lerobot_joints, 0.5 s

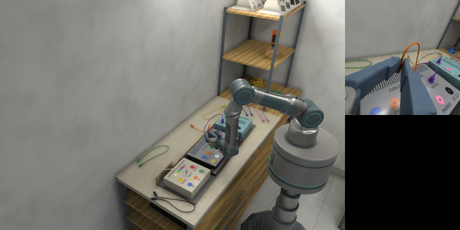R joints -22 62 120 -109 78 12, 564 -32 189, 64 -74 -21, -77 -62 -16, 7. Torso joints 337. Base. Camera 333 1456 1325, 25 -80 -55, -96 -29 -2
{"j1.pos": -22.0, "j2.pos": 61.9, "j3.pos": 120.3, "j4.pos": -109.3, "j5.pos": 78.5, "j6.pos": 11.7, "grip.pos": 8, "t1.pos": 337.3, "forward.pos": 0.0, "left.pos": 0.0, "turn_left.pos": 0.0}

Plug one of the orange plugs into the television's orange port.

{"j1.pos": -24.9, "j2.pos": 72.5, "j3.pos": 115.6, "j4.pos": -111.1, "j5.pos": 79.1, "j6.pos": 7.3, "grip.pos": 0, "t1.pos": 337.3, "forward.pos": -0.1, "left.pos": 0.0, "turn_left.pos": 0.0}
